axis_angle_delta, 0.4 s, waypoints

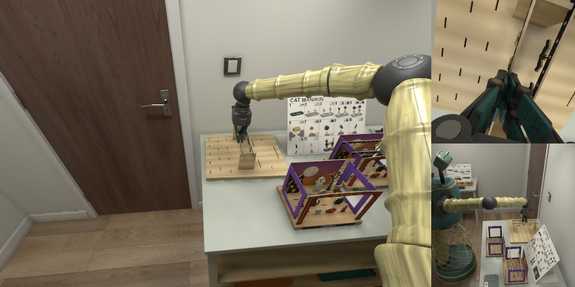R 857 -250 125, -1 0 -100, -12 -99 0, 2. Base. Camera 136 -15 672, 78 -13 -61, -16 -99 0

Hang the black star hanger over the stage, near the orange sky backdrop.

position: -0.5 -0.3 5.2; rotation: 0.13 -0.05 0.99 0.9; gripper: 0.0
base: 0.0 0.0 0.0
